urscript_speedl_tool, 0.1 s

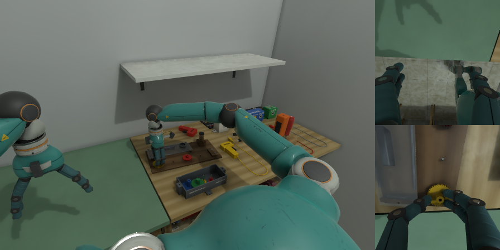R -127 578 726, -1 100 0, 46 0 -89, 22, tips 0 -20 145, 12 19 146, -12 19 147. L -318 396 346, 0 100 0, 89 0 46, 126, tips 0 75 145, 12 -74 147, -12 -74 147. Base. Camera 617, 1 48 88, 100 -2 0

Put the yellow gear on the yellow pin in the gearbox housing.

speedl(in_tool([0.000, 0.000, 0.000, 0.00, 0.00, 0.00]), a=5) # right
rq_move(228) # right
set_thumb([0.000, 0.000, 0.000]) # right
set_index([0.000, 0.000, 0.000]) # right
set_middle([0.000, 0.000, 0.000]) # right
speedl(in_tool([0.000, 0.000, 0.000, 0.00, 0.00, 0.00]), a=5) # left
rq_move(0) # left
set_thumb([0.000, 0.000, 0.000]) # left
set_index([0.000, 0.000, 0.000]) # left
set_middle([0.000, 0.000, 0.000]) # left
set_base([0.000, 0.000, 0.00])
